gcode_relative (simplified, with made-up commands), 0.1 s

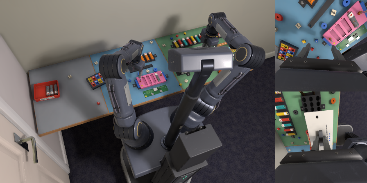R 372 -382 198, 0 0 -100, -100 0 0, 13. L 410 43 97, 0 0 -100, -77 -64 0, 74. Base. Camera -326 335 1202, 47 -21 -86, -35 -94 4

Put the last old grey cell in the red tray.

T1 G91 G1 X0.0 Y0.0 Z0.0 A0.0 B0.0 C0.0 S0.4
T2 G91 G1 X-4.4 Y-24.0 Z-0.4 A-0.1 B-0.1 C-6.3 S73.9
